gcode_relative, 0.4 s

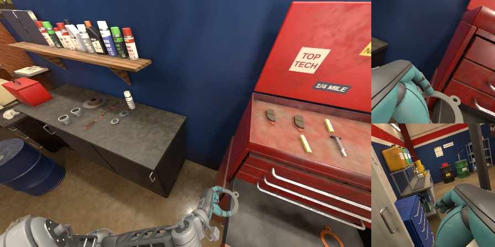R 424 -537 501, 80 -23 -56, -14 -97 19, 96, tips 15 -12 123, 21 106 124, 4 106 125, -13 107 122. L 429 6 275, 56 -60 -57, -73 -68 0, 47, tips 16 -4 125, 16 -87 126, 6 -45 63, -11 -43 56. Base. Head 38 45. Camera 224 50 860, 56 43 -71, 61 -79 0

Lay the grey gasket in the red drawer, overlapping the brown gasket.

T2 G91 G1 X0.0 Y0.0 Z0.0 A0.0 B0.0 C0.0 S31.6
M100 (base) 23.8 5.9 -12.7
